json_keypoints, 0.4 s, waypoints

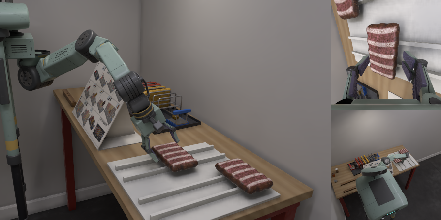R 558 -614 69, 50 2 -86, -86 -4 -50, 80. Base. Camera 165 -1387 505, 42 84 -34, 90 -43 5
{"arm": {"points": [497.8, -616.7, 173.0, 601.1, -612.3, 94.3, 514.9, -616.3, 44.2]}, "base": [0.0, 0.0, 0.000]}

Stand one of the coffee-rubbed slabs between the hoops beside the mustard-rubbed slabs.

{"arm": {"points": [521.3, -615.9, 143.9, 624.3, -611.2, 64.8, 537.9, -614.9, 15.0]}, "base": [0.0, -0.2, 0.000]}
